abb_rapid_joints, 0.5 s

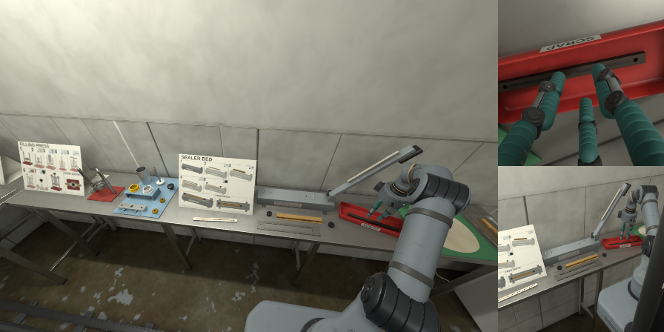R joints 53 -22 53 67 -14 64 -63, 591 -370 75, 11 -1 -99, -22 97 -3, 37. Torso joints 730. Camera 26 180 776, 77 10 -63, 13 -99 0
MoveAbsJ [53.3,-22.4,52.8,66.7,-13.9,64.2,-63.4], vmax, fine, tool0;
g_MoveTo 37.1;
Set_torso [730.3];

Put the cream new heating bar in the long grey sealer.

MoveAbsJ [72.5,-47.9,35.6,100.3,33.6,39.1,-85.6], vmax, fine, tool0;
